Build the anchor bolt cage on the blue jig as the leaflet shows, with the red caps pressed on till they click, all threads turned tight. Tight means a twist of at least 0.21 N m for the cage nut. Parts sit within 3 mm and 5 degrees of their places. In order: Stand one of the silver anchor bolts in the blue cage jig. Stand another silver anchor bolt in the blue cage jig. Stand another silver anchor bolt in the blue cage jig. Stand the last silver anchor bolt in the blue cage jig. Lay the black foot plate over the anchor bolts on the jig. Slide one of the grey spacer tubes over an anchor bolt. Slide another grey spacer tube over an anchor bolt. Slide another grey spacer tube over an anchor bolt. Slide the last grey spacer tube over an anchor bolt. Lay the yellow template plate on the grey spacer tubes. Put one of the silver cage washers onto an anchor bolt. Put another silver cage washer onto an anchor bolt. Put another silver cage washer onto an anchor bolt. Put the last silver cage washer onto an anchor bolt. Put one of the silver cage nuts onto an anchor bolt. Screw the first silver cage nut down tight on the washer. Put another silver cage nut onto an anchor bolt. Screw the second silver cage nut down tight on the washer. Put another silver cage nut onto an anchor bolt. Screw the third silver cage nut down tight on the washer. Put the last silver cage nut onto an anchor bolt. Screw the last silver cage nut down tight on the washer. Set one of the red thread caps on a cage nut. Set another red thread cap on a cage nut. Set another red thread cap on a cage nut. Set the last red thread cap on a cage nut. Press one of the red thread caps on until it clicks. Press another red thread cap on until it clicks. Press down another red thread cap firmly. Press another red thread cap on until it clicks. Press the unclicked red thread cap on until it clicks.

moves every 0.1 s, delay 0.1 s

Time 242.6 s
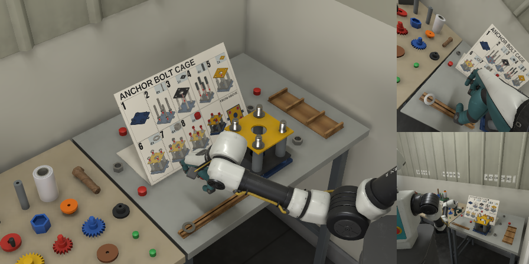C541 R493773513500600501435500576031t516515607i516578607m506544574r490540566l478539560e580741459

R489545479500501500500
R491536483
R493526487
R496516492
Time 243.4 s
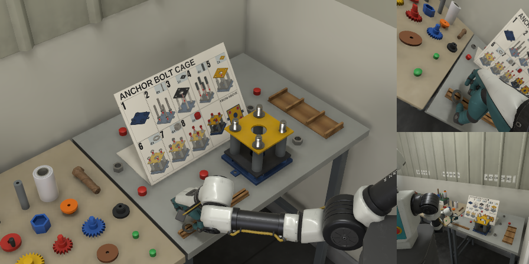C541 R487796503500600500436500577031t516515607i516578607m506544574r490540566l478539560e576739453

R501507498
R500516497
R500518498
R500513499500500501500
R501507499
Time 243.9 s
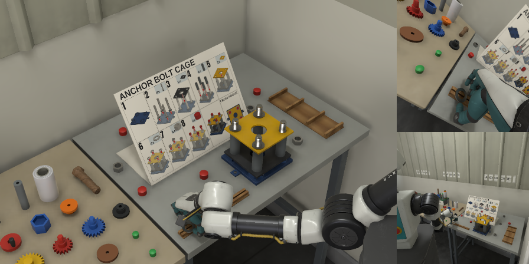C541 R486802502500600500436500577031t516515607i516578607m506544574r490540566l478539560e575739454

R501503499
hold
hold
hold
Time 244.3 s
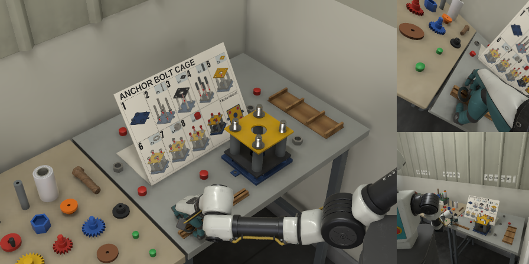C541 R486804503500600500436500577031t516515607i516578607m506544574r490540566l478539560e575739454

Rt500505499i500494500
Rt500506500i500499500
Rt500504499i500497499m500500498r500500499l500500499
Rt501503500i501495500m500499500r501500500l501500500
Rt501502500i501495501
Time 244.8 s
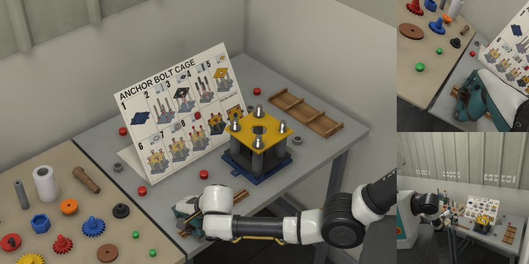C541 R486804503500600500436500577024t516521606i516575607m506544573r490540566l478539559e575739454

Ri500496501m500500501r500500501
Rt500502500i500496500
Rt499498499i500498499
Rt499499499m500500497r500500497l500500498
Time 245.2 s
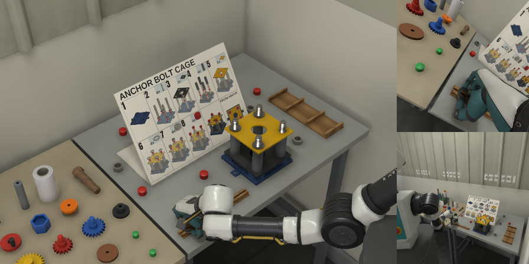C541 R486804503500600500436500577020t517522607i517570608m506543574r490540566l479539560e575739454

R501496499
R501494499t500503500i500497500m500500497r500500497l500500497
R501492499m500500497r500500497
R500489498t501502500r500501498l500500498
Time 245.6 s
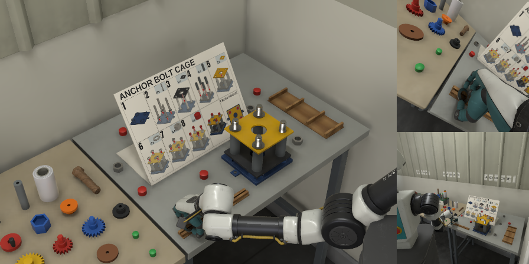C541 R487803503500600500436500577019t516522606i517569608m506544570r490540563l479540557e576739454

R500481499t501502500i501497499m500500498r500501498
R500473499501501500500
R500461499501503500500
R501452498500505500500t499502499
